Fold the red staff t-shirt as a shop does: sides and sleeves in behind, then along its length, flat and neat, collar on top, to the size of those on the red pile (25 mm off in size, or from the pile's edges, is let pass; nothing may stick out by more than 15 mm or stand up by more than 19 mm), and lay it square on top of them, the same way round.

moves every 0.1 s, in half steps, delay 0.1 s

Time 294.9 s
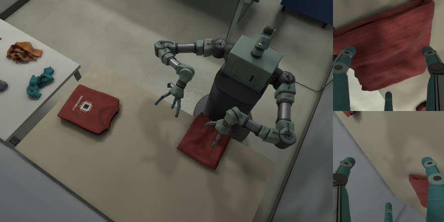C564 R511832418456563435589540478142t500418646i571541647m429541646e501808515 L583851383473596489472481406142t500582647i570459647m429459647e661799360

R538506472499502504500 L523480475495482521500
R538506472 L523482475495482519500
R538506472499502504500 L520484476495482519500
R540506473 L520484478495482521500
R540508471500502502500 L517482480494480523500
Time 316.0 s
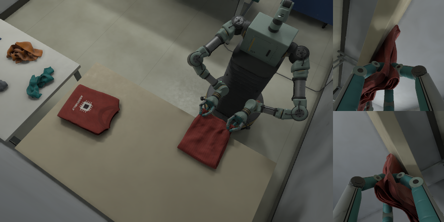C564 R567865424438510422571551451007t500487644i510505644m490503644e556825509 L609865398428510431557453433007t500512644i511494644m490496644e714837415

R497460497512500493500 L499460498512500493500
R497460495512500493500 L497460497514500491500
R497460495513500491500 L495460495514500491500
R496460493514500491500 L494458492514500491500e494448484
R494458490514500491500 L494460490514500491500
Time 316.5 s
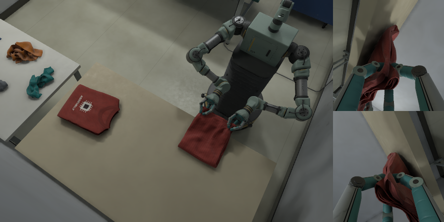C564 R567857423439521424574551455007t500487644i510505644m490503644e553816509 L609857397429521433554456429007t500512644i511494644m490496644e714829412

R492460490514500491500e497442495 L494458490514500491500
R491460487515500489500e499438494 L493460488515500489500m516508491
R491458487515500489500 L491458487515500489500
R491460487515500489500 L491460487515500489500
R491458486514500491500 L491458487515500489500i483509490
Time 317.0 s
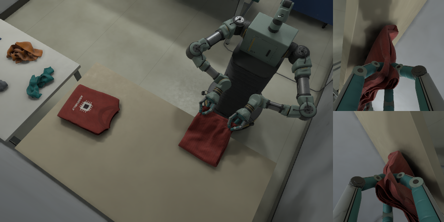C564 R565849421441535427577550461007t500487644i510505644m490503644e552803508 L607849394431533436551460424007t500512644i511494644m491496644e713817409

R491458486516500492500 L491458486515500489500
R491458486517500490500 L491458486515500489500
R491458487515500489500 L491458486514500491500m516508490
R491460487515500489500 L491458487516500492500e488442497
R491460487515500489500 L491458487517500490500
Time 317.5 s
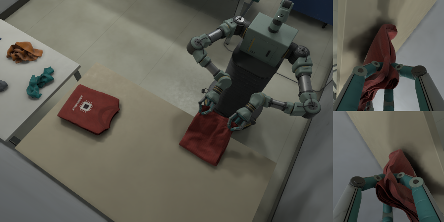C564 R563841417444548432581548467007t500487644i510506644m490503644e552792509 L605841391434546441548466419007t500512644i511494645m491496644e711805408

R491458487517500490500 L491458487517500490500
R493460488517500490500 L493462488515500489500
R493460488517500490500 L493462488515500489500
R493458488514500491500 L493460488515500489500
R493460488514500491500 L491460487517500490500
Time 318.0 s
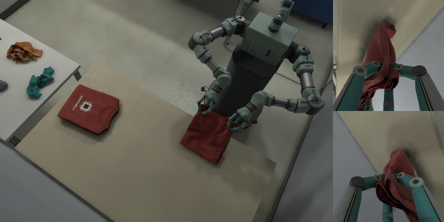C564 R561833414449560439585545473007t500488644i510506644m490503644e554782508 L603833388438558447546472416007t500512644i511494645m491496644e709793408

R493462488514500491500 L491460487517500490500
R491462487515500489500t500511495 L491460487514500491500
R490464489514500491500 L493462488514500491500
R490464489514500491500 L493464488513500491500
R492466490514500491500 L493466488514500491500t500489495
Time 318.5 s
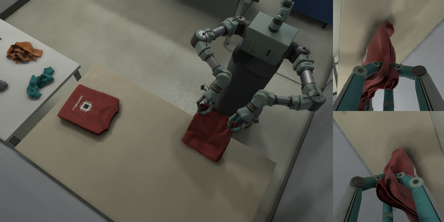C564 R559826411453570446588542478007t500488644i510506645m490503644e557776507 L601826385443568455544479413007t500512644i511494645m491496644e705784410

R493464488513502491500t500511494i483490489m516493490 L492466490513500491500
R493468488512500493500 L492466490513500491500
R492468490512500493500 L492466492512500493500i482510489
R492470492512500493500 L494470490512500493500t500489494
R494470492512500493500 L494472490512500493500
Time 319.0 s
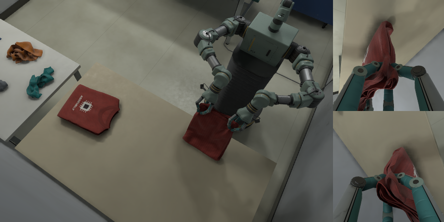C564 R557819408458578454591538482006t500488644i510506645m490503644e561773503 L599819382448577463543486411007t500511644i512493645m491495644e700779412

R494472490510500492500 L494472490510500492500
R494474490510500494500 L494474492510500492500
R494476492510500494500 L496476493510500494500
R495478495509500496500 L496478493510500494500
R497484497 L499482496
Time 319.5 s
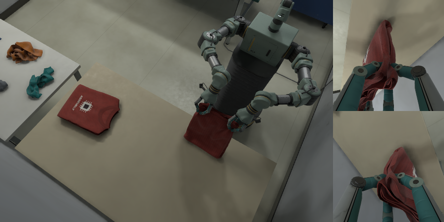C564 R555814405463584461593534486006t500488644i510506645m490503644e567771498 L597814379452582470542491410007t500511644i512493646m491495644e694776414

R500490500502500499500
L501494504
hold
hold
hold
hold
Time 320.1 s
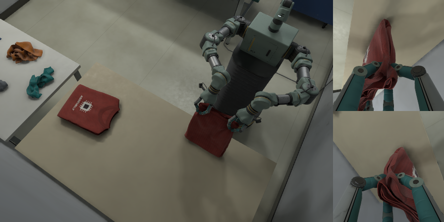C564 R555812405464586464593533487006t500488644i510506645m490503644e569771496 L597812379453584472542493409007t500511644i512493646m491495644e692775415

R503498505
L501498504
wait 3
R501496504
R501490504 L503490505
R501480504e508488494 L503478505e493482504
R501462504e508472492 L501462504e493466504
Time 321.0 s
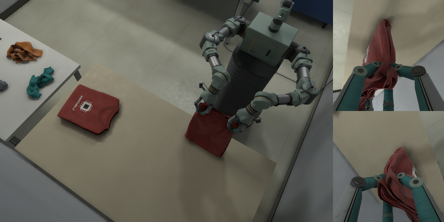C564 R555812405464586464593533487006t500488644i510506645m490503644e569771497 L597812379453584472542493409007t500511644i512493646m491495644e692775414

R501446504e508458492 L501446502e491454504
R501436504e508452492 L501438502e489452503
R501442502e508454492 L501440502e489454502
R501446502e506456491 L501446502e491456502
R501450502e504460491 L501450502e492458500
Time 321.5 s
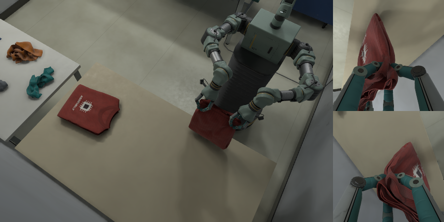C564 R555801405464586464593533487006t500488644i510506645m490503644e570759497 L597800379453584472542493409007t500511644i512493646m491495644e692762415

R501450504e504460493 L501450502e492458500
R501450504e504460493 L501450504e492458500
R501450504e506458493 L501448504e492456500
R501450504e506458491 L501448504e492456500
R503450505e506458491 L503448503e492456500
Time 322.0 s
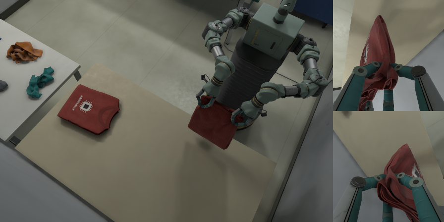C564 R555791405464586464593533487006t500488644i510506645m490503644e570750497 L597791379453584472542493409007t500511644i512493646m491495644e692754415

R503452505e504460491 L501452502e492460500
R501458504e502464492 L501458502e492462498
R501470504e502474492 L501470502e492472498
Re502488492 L501486504
R501496504
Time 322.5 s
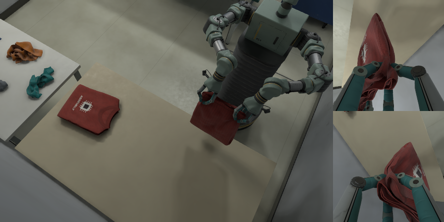C564 R555781405464586463593533487006t500488644i510506645m490503644e569739497 L597781379453584472542493409007t500511644i512493646m491495644e692743415

hold
hold
hold
hold
hold
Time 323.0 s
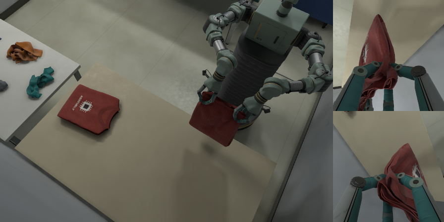C564 R555782405464586464593533487006t500488644i510506645m490503644e569739497 L597782379453584472542493409007t500511644i512493646m491495644e692743415

hold
hold
hold
hold
hold
hold
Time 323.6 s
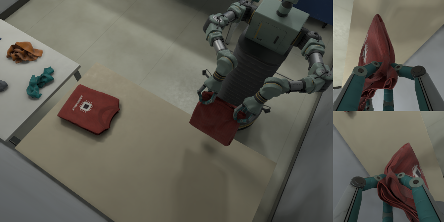C564 R555781405464586464593533487006t500488644i510506645m490503644e569739497 L597781379453584472542493409007t500511644i512493646m491495644e692743415

hold
hold
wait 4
B501497501
B502492502
B503486504
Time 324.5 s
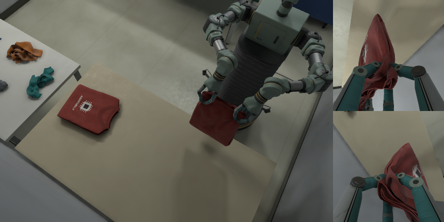C564 R555781405464586464593534487006t500488644i510506645m490503644e569739497 L597781379453584472542493410007t500511644i512493646m491495644e692743415

B504480505
B505475506
B506470508
B508465509
B509460511
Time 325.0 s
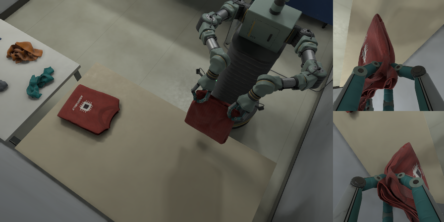C564 R546781407465586463594533489006t500488644i510506645m490503644e560739499 L589781382454584471544493410007t500511644i512493646m491495644e684743420

B510456512
B510452513
B512447514
B513443515
B514439516
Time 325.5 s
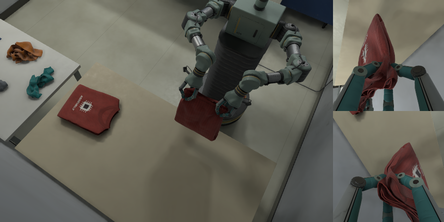C564 R530781410466586461594534493006t500488644i510506645m490503644e540739503 L574781387455584469548493413007t500511644i512493646m491495644e667743429

R497498503 B514436516
B515433517
B515431518
B516429519
B517427520
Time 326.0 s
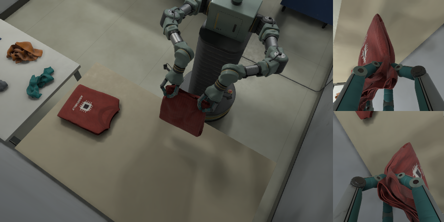C564 R506781414469586459594533499006t500488644i510506645m490503644e511739507 L551781394457584466553493416006t500511644i512494646m491495644e643743441

B517425520
B517424520
B517423520
B518422521
B518422521
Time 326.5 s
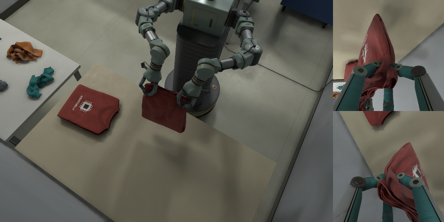C564 R478781417472586457594533506006t500488644i510507645m490503644e477739509 L524781399460584463559493420006t500511644i512494646m492495644e613743452

B518423520
B517424520
B517425520
B516427520
Li481510488 B516429519
